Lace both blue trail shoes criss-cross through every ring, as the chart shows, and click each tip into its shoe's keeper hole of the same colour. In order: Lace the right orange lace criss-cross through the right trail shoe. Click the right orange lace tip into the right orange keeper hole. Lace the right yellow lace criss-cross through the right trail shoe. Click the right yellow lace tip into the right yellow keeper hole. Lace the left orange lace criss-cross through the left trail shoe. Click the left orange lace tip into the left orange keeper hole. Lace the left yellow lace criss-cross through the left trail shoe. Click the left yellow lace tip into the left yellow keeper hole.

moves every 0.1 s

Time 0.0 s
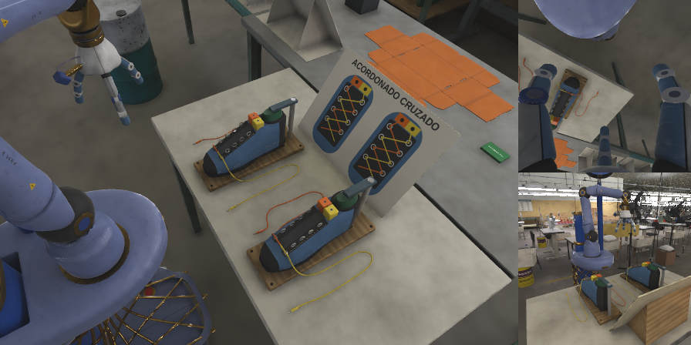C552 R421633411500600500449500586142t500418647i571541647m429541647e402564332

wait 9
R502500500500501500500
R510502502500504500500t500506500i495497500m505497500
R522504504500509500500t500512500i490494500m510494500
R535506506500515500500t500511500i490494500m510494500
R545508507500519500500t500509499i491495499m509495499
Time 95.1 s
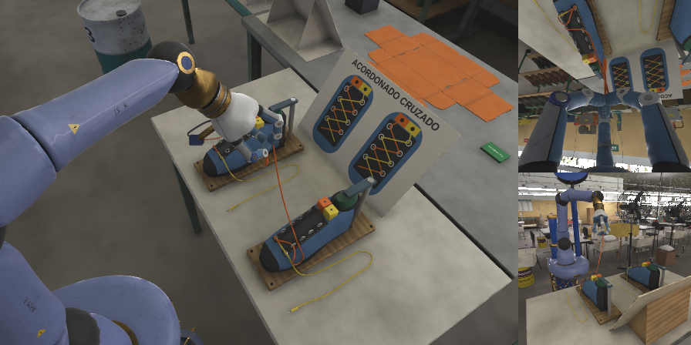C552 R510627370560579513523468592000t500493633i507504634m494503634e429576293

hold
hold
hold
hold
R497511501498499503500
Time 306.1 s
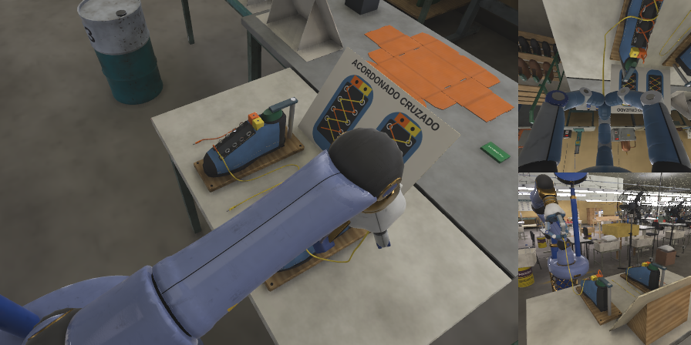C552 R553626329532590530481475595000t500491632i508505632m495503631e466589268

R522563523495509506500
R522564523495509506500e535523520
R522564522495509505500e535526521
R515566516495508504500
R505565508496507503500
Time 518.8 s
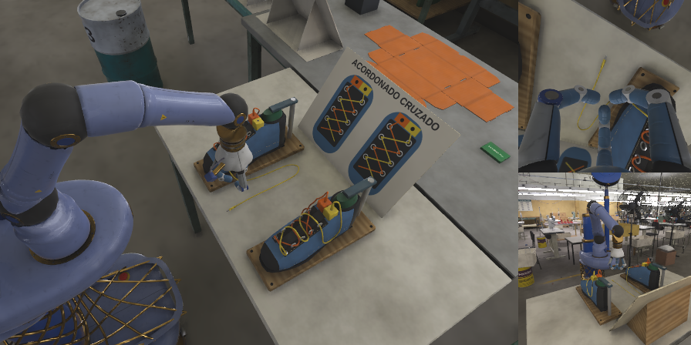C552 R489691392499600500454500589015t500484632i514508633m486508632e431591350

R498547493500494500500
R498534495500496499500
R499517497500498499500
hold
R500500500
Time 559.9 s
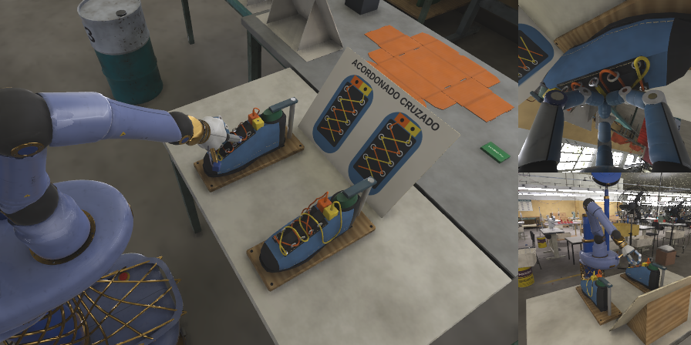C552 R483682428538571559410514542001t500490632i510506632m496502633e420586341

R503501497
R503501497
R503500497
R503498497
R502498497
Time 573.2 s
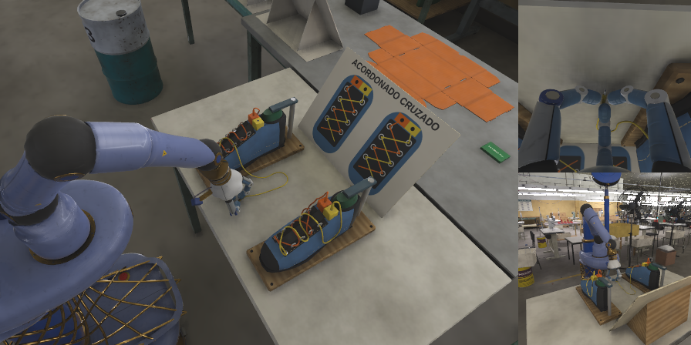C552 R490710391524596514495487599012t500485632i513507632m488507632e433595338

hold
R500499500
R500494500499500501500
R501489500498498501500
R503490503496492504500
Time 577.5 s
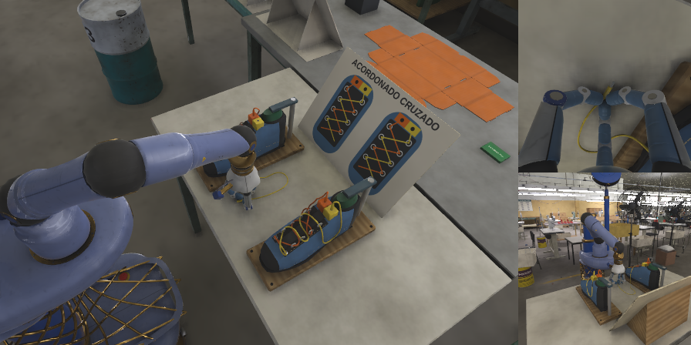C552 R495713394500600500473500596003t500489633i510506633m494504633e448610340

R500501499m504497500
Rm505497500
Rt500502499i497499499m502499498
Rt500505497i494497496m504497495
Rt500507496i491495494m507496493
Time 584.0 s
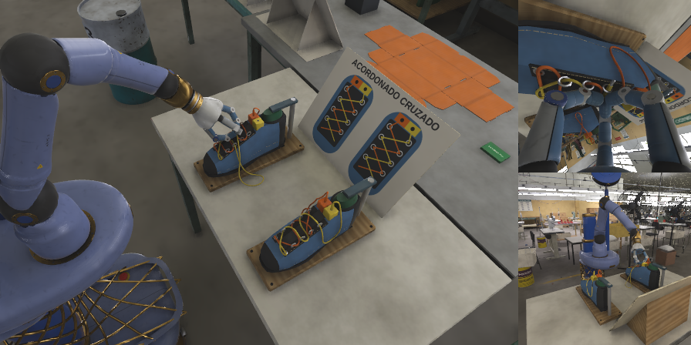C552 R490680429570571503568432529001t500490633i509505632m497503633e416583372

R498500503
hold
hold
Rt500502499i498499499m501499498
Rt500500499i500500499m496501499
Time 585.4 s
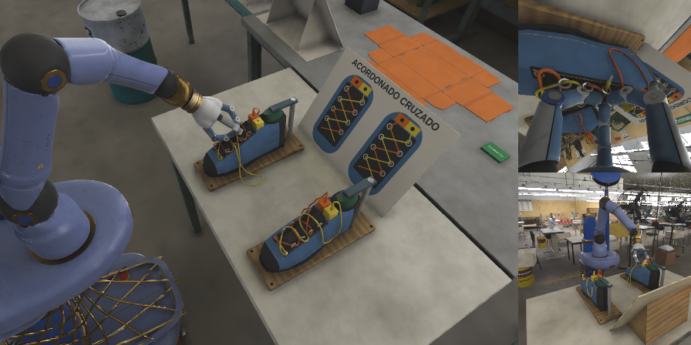C552 R489680430570572503568432529009t500487632i511506632m489506632e416584372

R498494499
R495487498499501500500t500498500i502501500m498501500
R492484501496507499500
R490486506493515498500t500499500m499501500
R489493515488525496500
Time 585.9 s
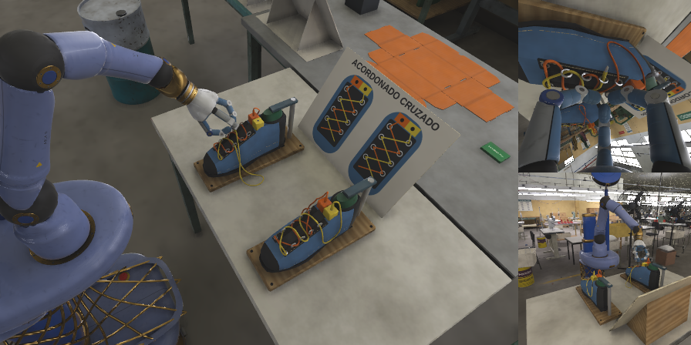C552 R486674430570571493570433525012t500485632i512507632m488507633e415583374

R488498520483533492500
R488504524478536486500
R490507523475533482500
R492508519477525483500e502565574
R494506513482517486500e490551555
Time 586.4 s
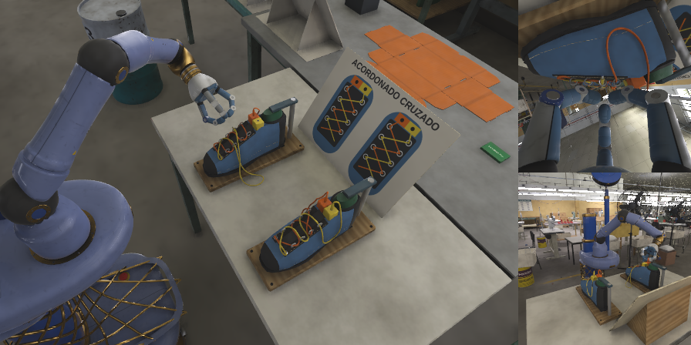C552 R481675438562543434565425512013t500485632i513507632m488507633e425610410

R496503507489508491500e490530532
R498501503495503495500
hold
hold
R506507496500499500500e499501501
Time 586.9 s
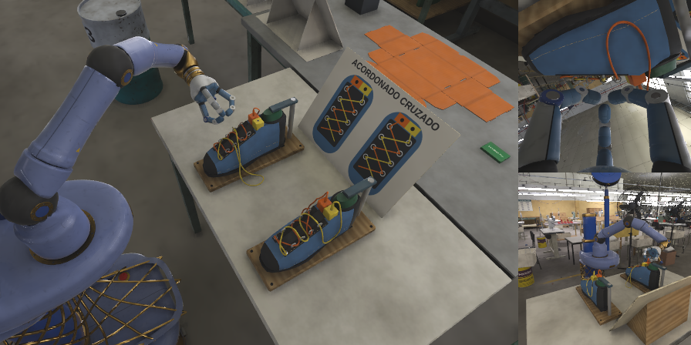C552 R480676440560531426559421515013t500485632i513507632m488507633e422618418

R512514492e499503502
R513515490e502503501
R511511491
R508507491
R506504492
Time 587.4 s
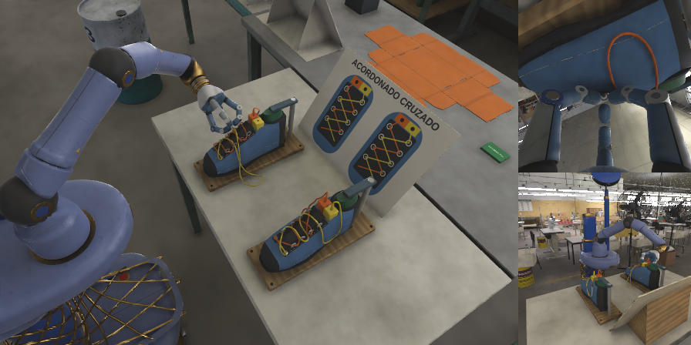C552 R486682436560531426559421515013t500485632i513507632m488507633e423619418

R504501495
hold
hold
Rt500503500i498499500m502499500
Rt500505500i496498500m504498500
Rt500505500m504498500
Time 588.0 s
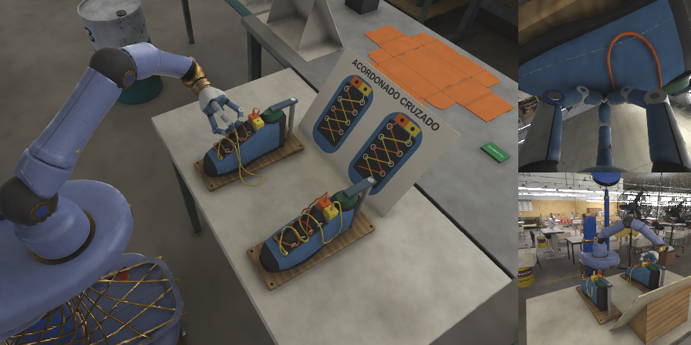C552 R487682435560531426559421515008t500488632i511506632m489506633e424618417

Rt500505500i496498501m504497500
Rt500499500i501500500m504497500
Ri501500500m504497500
Rt500502499i498498499m502499499
Rt500505497i495497497m503499496
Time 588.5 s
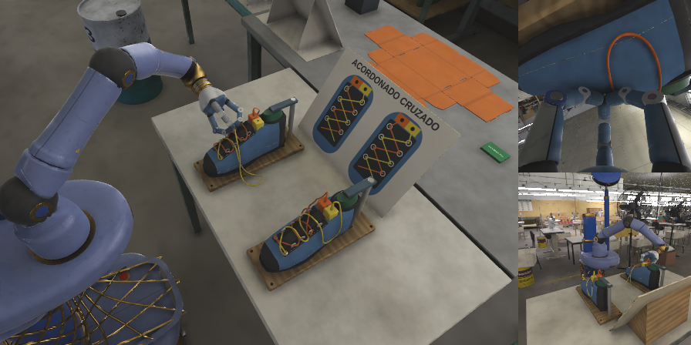C552 R487682434560531426559421515002t500489633i509505632m494503633e424618417

Rt500506498i494497497m503499497
Rt500505497i495496496m504498496
Rt500504498i496496497m503499498
Ri495496496m504498497
hold
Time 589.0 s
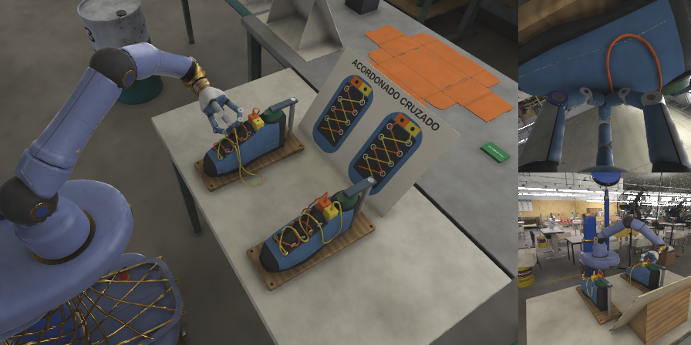C552 R487682434560531426559421515001t500491633i508506632m494503631e424618417

R500500501
R497500505t500504497
R494500511
R490493516
R486484518t500503498i496496497m502499498e486500509
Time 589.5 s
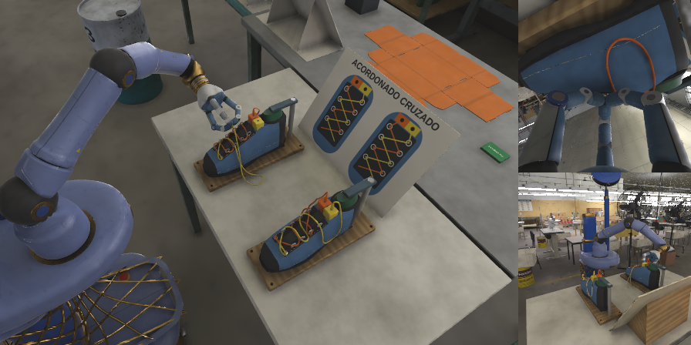C552 R484681439560531426559421515001t500491633i508506632m495503631e422620419

R482475519500499501500i497497498m501499499e480493509
R480468520500498504500m502499499e475488507
R481459517500494511500m502499499e479475495
R484453511500490518500
R487447504501484524500i496496497m503498498
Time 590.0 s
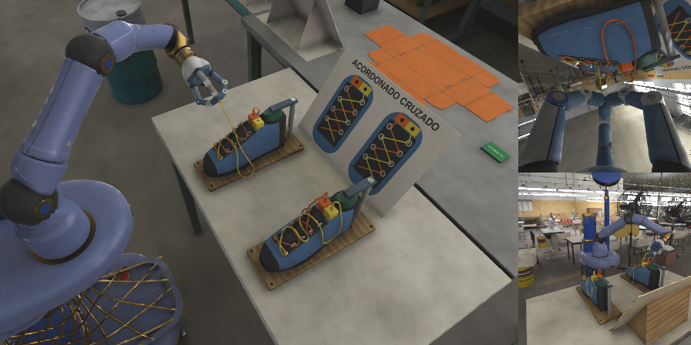C552 R475663447561540432569430521001t500491633i508506632m494504632e412610418

R488445500501480528500t500504497i495496496m504498497
R488442499500476528500t500505497m504497497
R489442499500474525500i494495495m505497496
R489443499501472523500i493495495m506497496
R489443499502471521500t500506496
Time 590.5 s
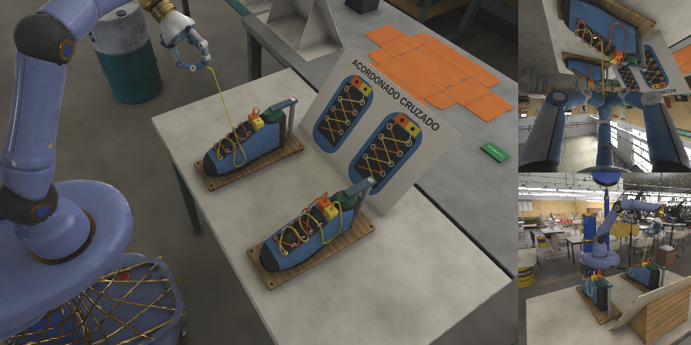C552 R469635448560569459577465554000t500491633i508506632m494503631e406588397

R490443499502469519500
R490444499502467516500m505497496
R490445499502467512500
R490449499503469509500
R493461499503475506500
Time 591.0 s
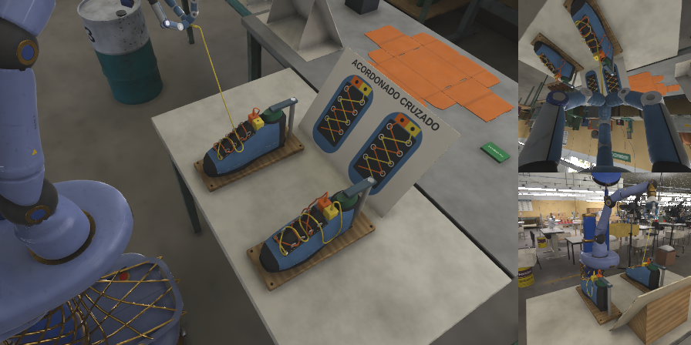C552 R463607449553585495542479588000t500492633i507506633m495503631e400580381

R495473499502482503500
R498487500501491502500
R499496501500497501500t500505497i494495495m504497497
R501500500t500504497i495496496m503498498
hold
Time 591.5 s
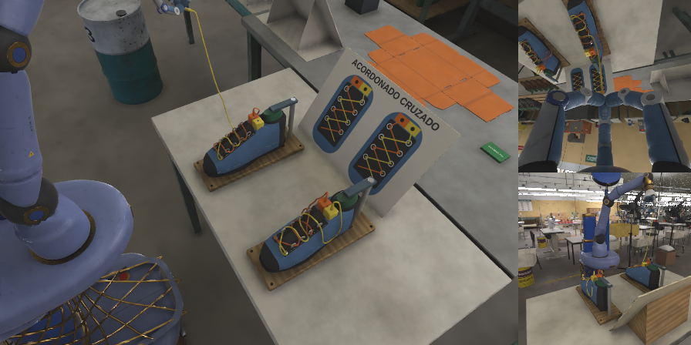C552 R462599449550587506527478594000t500491633i507506633m494503631e399579379

hold
hold
R501502500
R504512502500499501500
R510525504499497502500
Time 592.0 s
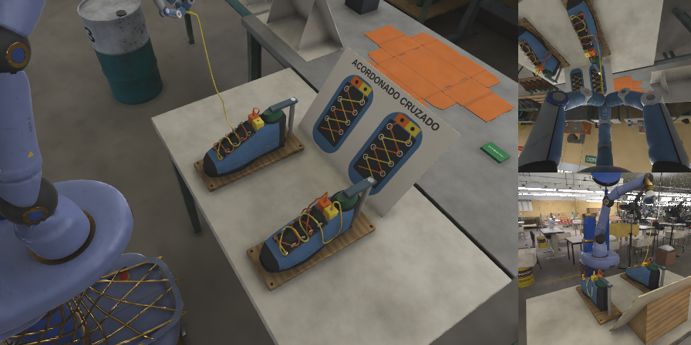C552 R463603450549587506527479594000t500491633i507506633m494503631e400579378

R517540506498495504500
R521552508498493505500m504498497
R523559509499492506500t500505497i494495495m505497497
R524561509499492506500t500506496i493495494m505497496e522508502
R524562509499492506500
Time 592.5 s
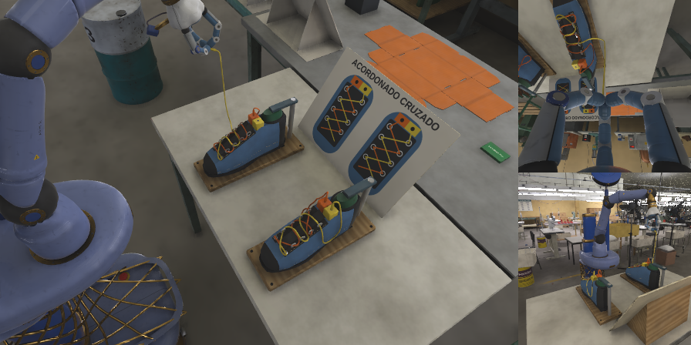C552 R474631454540591508517484597000t500491633i507506633m495503631e407581379

R525563510499491506500
R524562510500491506500
R524562510500491506500
R522563509500491505500
R518563508500492505500
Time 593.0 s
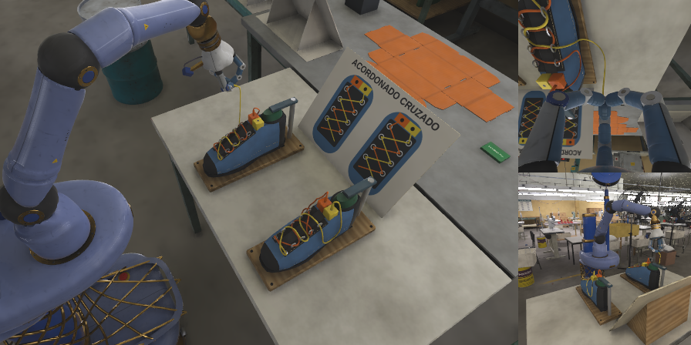C552 R486664459528595512503487599000t500491633i507506633m495503631e422591384

R507562503500493504500
R495560499501495503500
R482555494501497501500
R474550491e500499499
R468547490
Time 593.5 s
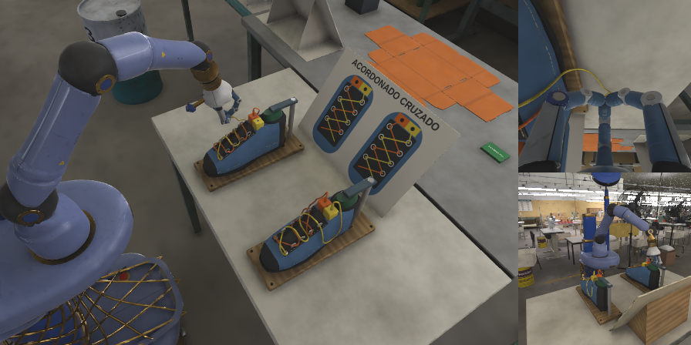C552 R479694457524596514497487599000t500492633i507506632m495503631e428596386

R468543489
R471534489
R475524490
R478516489
R480511489t500504497i495496496m503498498
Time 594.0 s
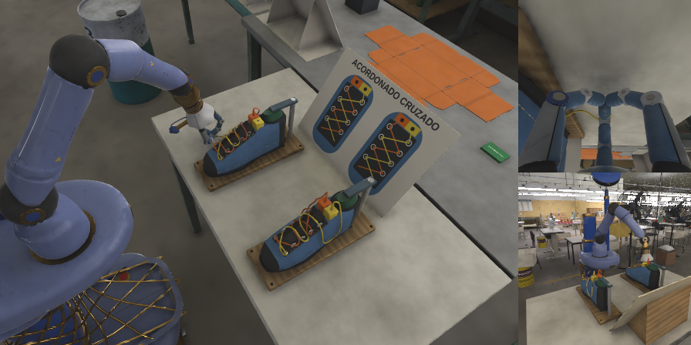C552 R465708452525596514497486599000t500491633i507506632m495503631e424594389

R481508489
R483506490
R490504494
R496501498500500501500
hold
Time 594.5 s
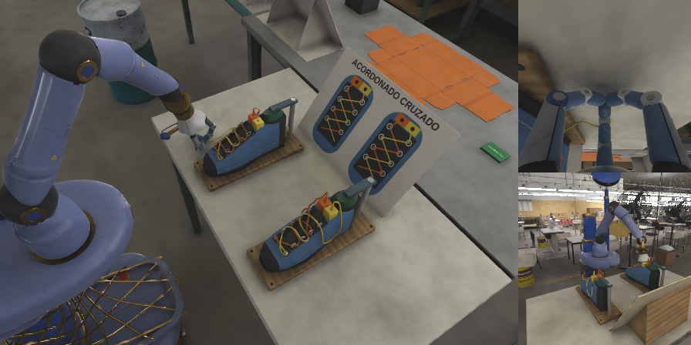C552 R460710449524596514497486599000t500491633i507505632m494503631e421591389

hold
Rt500503498i496497497
Rt500501499i499499499m501499499
Rt500499500i501500500m499500500
Rt500497500i502501500m497502500
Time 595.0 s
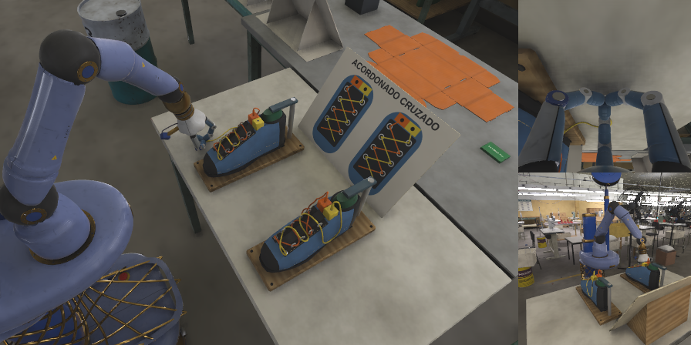C552 R460710449524596514497486599002t500491633i508506633m494504632e421592388

Rt500494500i505503500m493504501
Ri505502500
hold
hold
R500499500
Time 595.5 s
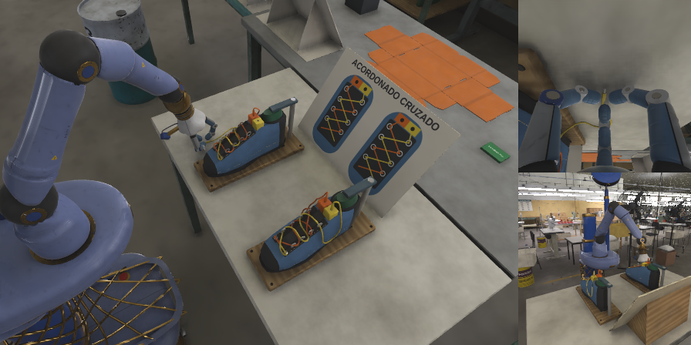C552 R460710449524596514497486599014t500485633i513508633m487507633e421592388

R501494500
R501489501500503502500
R504490501499509506500
R507494501498516510500
R509498502497522513500
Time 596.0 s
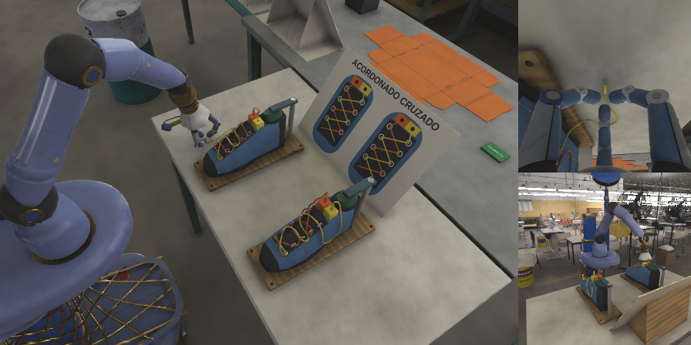C552 R461707449516598509515489598014t500485633i513508633m487507633e423592387

R510500502496525515500
R509501502495522513500
R507501501496518509500
R503501501497510505500
hold
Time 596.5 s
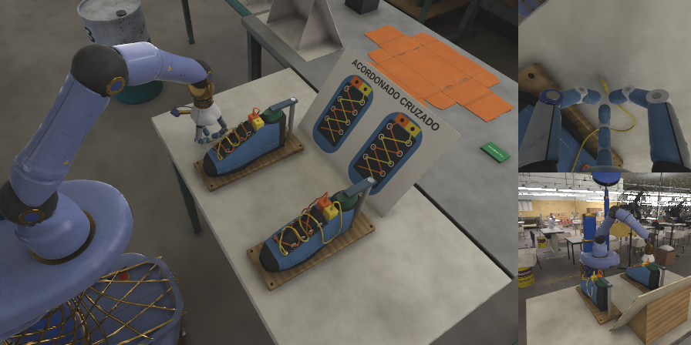C552 R464707449500600500545501589014t500485633i513508633m487507633e431600390

hold
hold
R500504501500504499500
R499510501500507499500
R498513501501506500500
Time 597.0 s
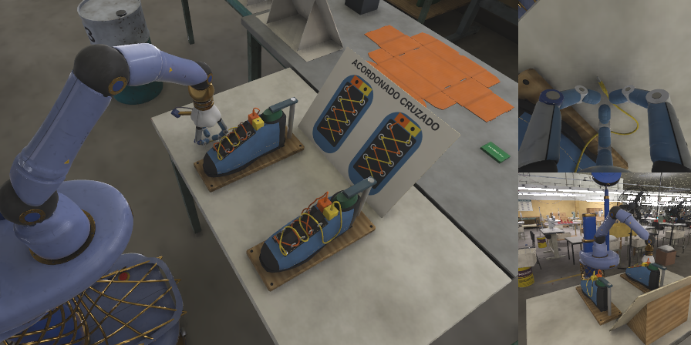C552 R464710450500600499550500586014t500485633i513508633m487507633e431601391

R498511501501504500500
R500506500
R500502500
hold
hold
R500501500
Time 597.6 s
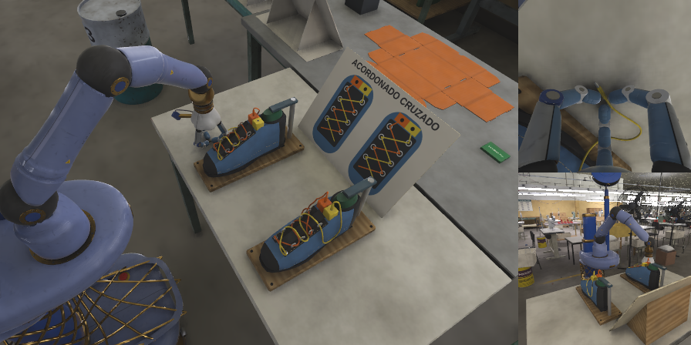C552 R464712450500600500552500585014t500485633i513508633m487507633e432602392

R500502500
R500503500
R500503500
R500503500
R500500500
Rt500499500
hold
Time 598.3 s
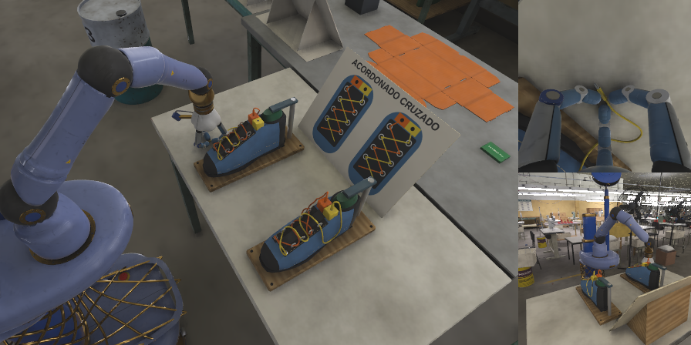C552 R464713450500600500552500585014t500485632i513508632m487507632e432602393

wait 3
R500500499
Rt500503500i498499500m502499500
Rt500505500i496498500m504498500
hold
Rt500504500i496498500m504498500
Rt500504500i496497500m504498500
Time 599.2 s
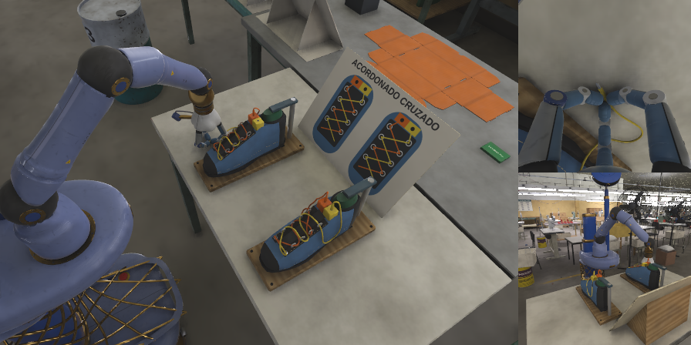C552 R464713450500600500552500585006t500489632i510506632m491505633e432602392

Rt500499500i501500500m504498500
Rt500499500i501500500m505497500
Rm505497499
Rm505497500
Rm505497500
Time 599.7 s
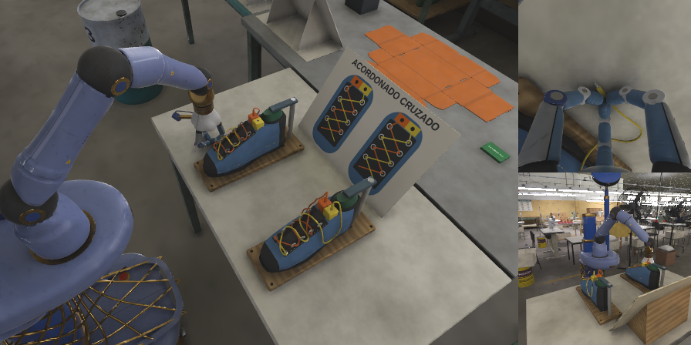C552 R464713450500600500552500585003t500489633i510506633m496503633e432602392

Rt500502499i498499499m502499498
Rt500504498i494497497m504498496
Rt500506496i492496494m506496493
Ri492496495m507496494
Rt500506497
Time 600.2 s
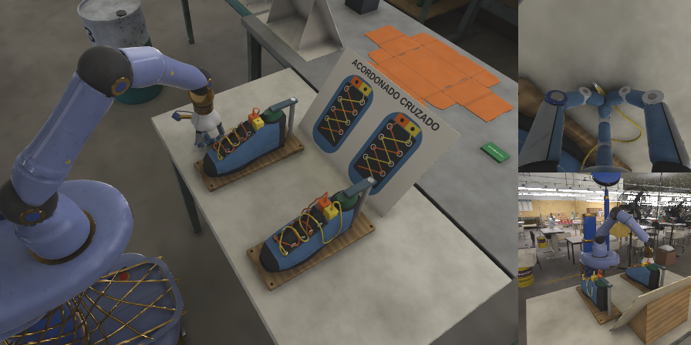C552 R464713450500600500552500585001t500490632i510505632m496502633e432602392

Ri492496495
hold
hold
R500495500t500505497i493496495
R500488500t500504497i493496496m506496495
R500480500i494496496m506497495
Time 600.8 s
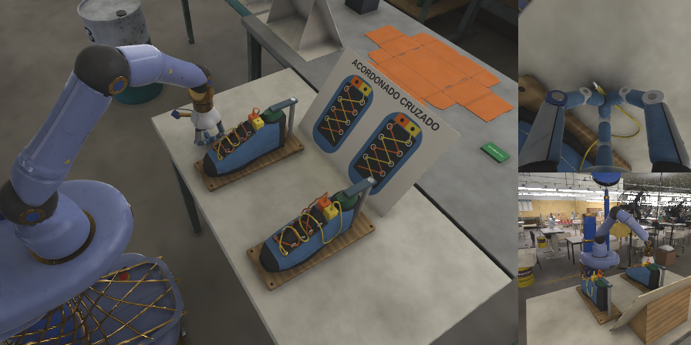C552 R464710450500600500552500585001t500490633i510506633m496502633e431601392

R500478500m505497496
R500485500t500503498i495497497
R500494500t500502499i496498498m503498498
hold
hold
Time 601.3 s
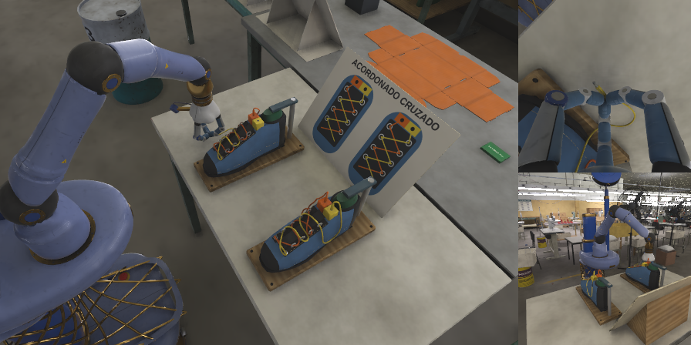C552 R464705450500600500552500585001t500490633i510506633m496502633e429598390

hold
R501490499501494499500
R502479498502487498500
R504467495503479497500
R506459494504473496500
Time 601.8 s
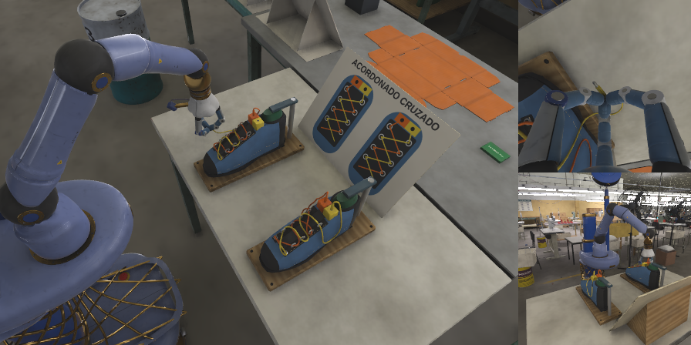C552 R465695449504600504532495595001t500490633i510506633m496502633e427594386

R508455493505469495500m504498497
R509455492505468494500t500503498
R512459489506467492500i495497497
R516464487506466490500m505497496
R519469484506465488500
